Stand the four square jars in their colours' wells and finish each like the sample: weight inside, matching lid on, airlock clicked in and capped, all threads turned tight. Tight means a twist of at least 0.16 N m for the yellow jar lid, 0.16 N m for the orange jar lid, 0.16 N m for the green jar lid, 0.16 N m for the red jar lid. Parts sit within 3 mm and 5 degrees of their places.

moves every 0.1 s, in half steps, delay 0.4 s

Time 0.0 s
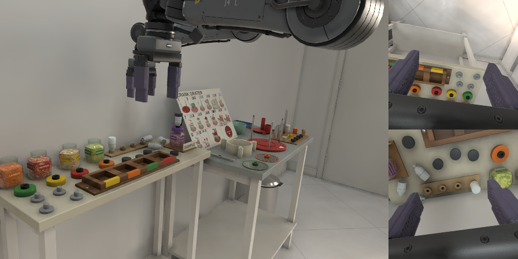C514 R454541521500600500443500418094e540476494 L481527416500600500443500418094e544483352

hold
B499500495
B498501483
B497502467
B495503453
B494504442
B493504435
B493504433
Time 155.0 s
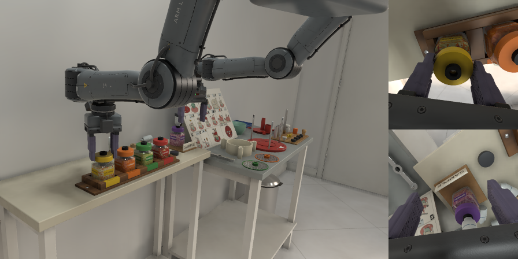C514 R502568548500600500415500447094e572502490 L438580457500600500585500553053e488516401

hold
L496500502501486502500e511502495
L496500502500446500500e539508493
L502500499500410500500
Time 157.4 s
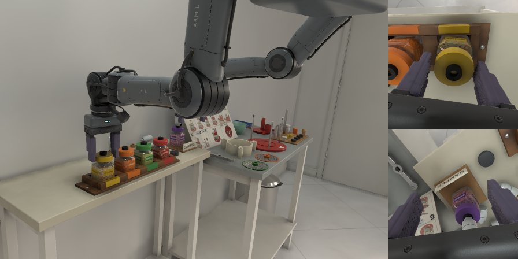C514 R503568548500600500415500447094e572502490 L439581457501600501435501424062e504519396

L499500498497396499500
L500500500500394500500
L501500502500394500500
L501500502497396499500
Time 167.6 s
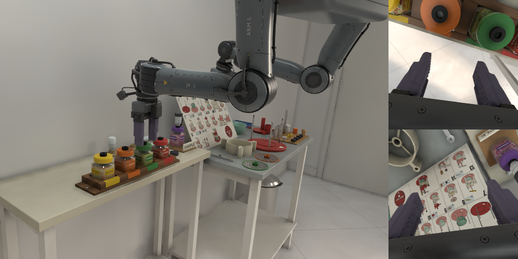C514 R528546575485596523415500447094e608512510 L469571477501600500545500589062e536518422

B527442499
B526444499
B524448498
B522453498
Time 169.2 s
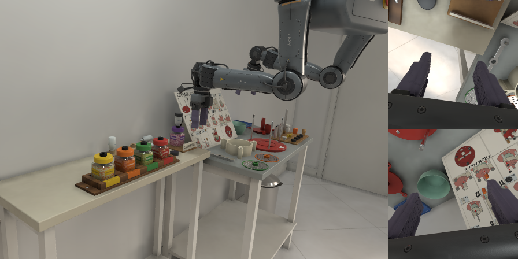C514 R571546638486596523415500448094e652512575 L510571542501600500546500589062e578518488

L479506503500456500482
L456512505500412500500
L445512506498396501500
L446512507498392501500
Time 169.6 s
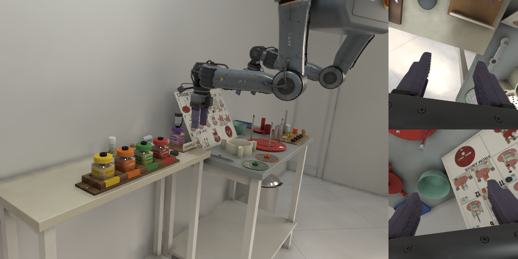C514 R571546638486596524415500448094e652512575 L510571542501600500547500589062e578518488

L449512508501394502500
L448512507501394502500
L447512505498394501500
L448514507498392501500
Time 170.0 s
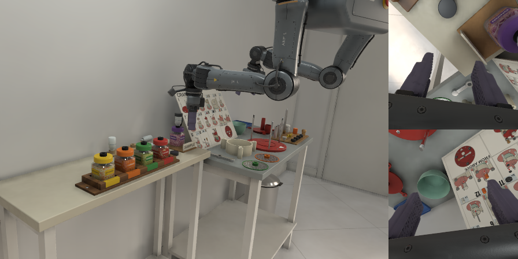C514 R571546638486596524415500448094e652512575 L501573543501600499484501599049e572518488

L448512507499392503500
L448512507499394503500
L448514507500394500500
L446514507500394500500
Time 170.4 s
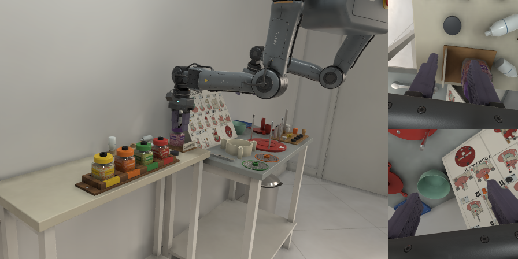C514 R571546638486596524415500448094e652512575 L489576545501600500416501554044e563518490

L448514507498392501500
L450518506499392503500
L453524504501394502500
L460532505500398500500e464474565
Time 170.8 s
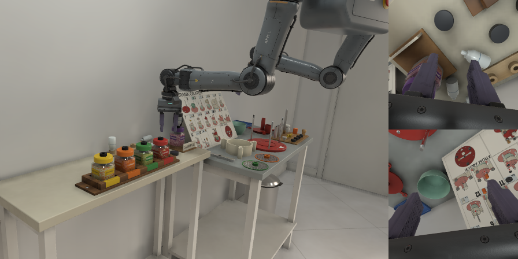C514 R571546638486596524415500448094e652512575 L478580546501600500403501474044e553517496

L476538505498416501500
L488538503498438501500
L497526499500466500500
hold
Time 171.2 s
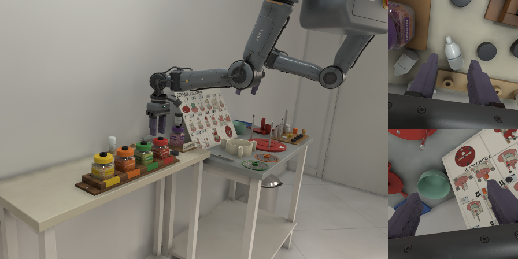C514 R571546638486596524415500448094e652512575 L467585547500600500454501411044e545514506

hold
L500500500
hold
hold
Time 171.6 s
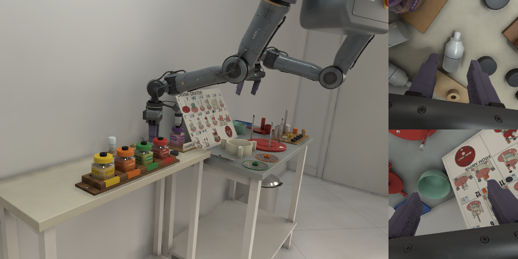C514 R571546638486596524415500448094e652513576 L464591548501600500492500400044e540509516

L498522501
L499542503
L502540504
L501530502
L500516500
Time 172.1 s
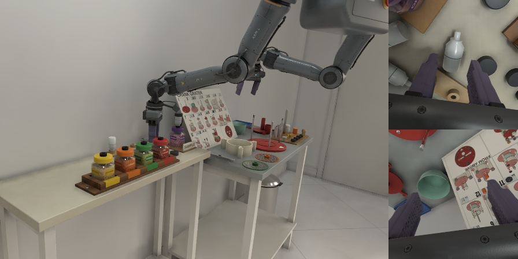C514 R571546638486596523415500448094e652513575 L464592548500600500491500400044e540509516

L500504500
hold
hold
L500500500500500500460
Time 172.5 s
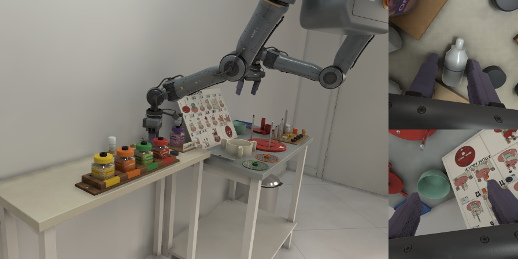C514 R571546638486596524415500448094e652513575 L464600548501600500491500400044e537507518

L500500500500500500460
L500500500500500500460
hold
hold
L500500500500500500464
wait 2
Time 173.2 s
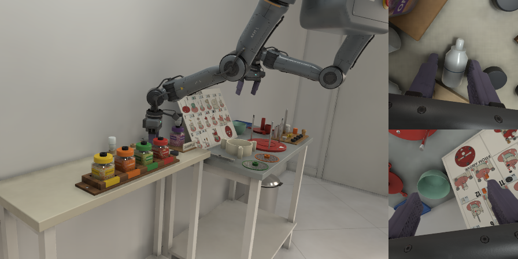C514 R571546638486596524415500448094e652513575 L464600548500600500491500400043e537507518

Le500502491
L497500499e502510477
Le503514468
L499500498e502514466
Le500510467
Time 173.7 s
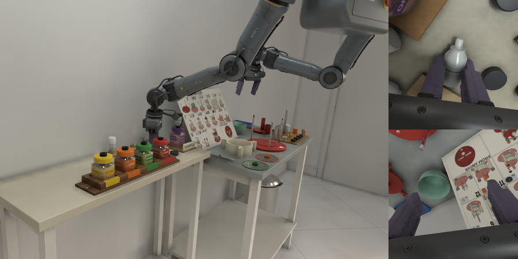C514 R571546638486596524415500448094e652513575 L464600548500600500491500400026e537507518

Le496508469
Le494506472
L500500500e490504474
L502498499e489502476
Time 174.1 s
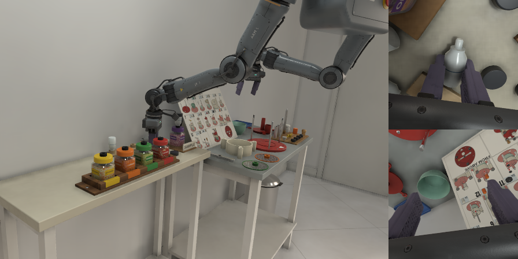C514 R571546638486596523415500448094e652513575 L464600548500600500491500400026e538510512

L502486499e499502483
L500470500504502503500e514510482
L496454497513508518500e549526459
L496440491523514536500
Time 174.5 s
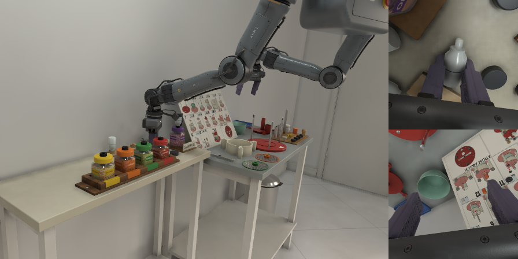C514 R571546638486596523415500448094e652513575 L464600548500600500491500400026e536511506

L502438477529518548500
L504438465531520556500
L507444453530520559500
L510450445529518562500
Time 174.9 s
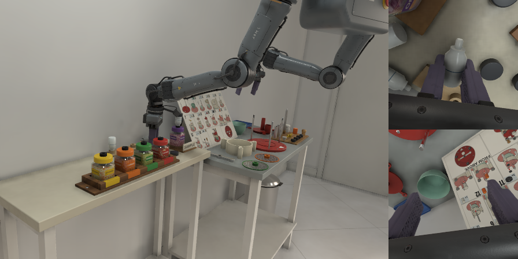C514 R571546639486596523415500448094e652513575 L464595548497600502490502401026e541514499

L512454441527518562500
L513456439525516563500
L514456436526514565500
L517454432525512568500
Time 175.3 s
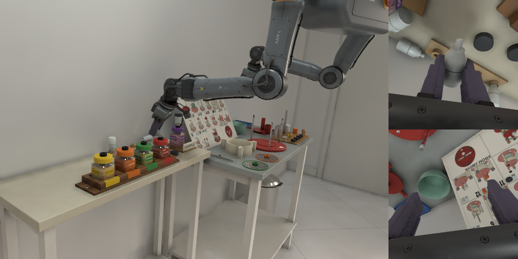C514 R571546638486596523415500448094e652513575 L465580541459587528470517406026e564518480

L519456432522508567500
L520460433520504566500
L517480446516502552500
L512506464511500537500
